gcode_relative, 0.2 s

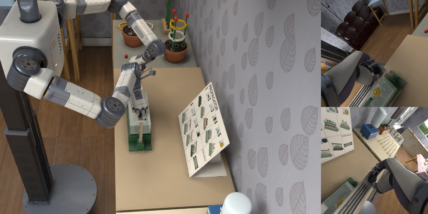R 490 -17 1035, 1 0 -100, 41 -91 0, 17, tips 6 31 123, 25 62 125, 8 63 125, -10 43 55, -22 42 51. L 446 292 1034, -1 -1 -100, 96 -28 -1, 19, tips 17 -29 124, 23 -65 125, 6 -61 125, -10 -43 56, -22 -42 51. Camera 522 -1214 2295, 3 71 -71, 100 2 7

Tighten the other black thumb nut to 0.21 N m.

T1 G91 G1 X0.0 Y-0.1 Z0.0 A0.0 B0.0 C0.0 S2.4
T2 G91 G1 X0.0 Y-0.1 Z0.0 A0.0 B0.0 C0.0 S4.2
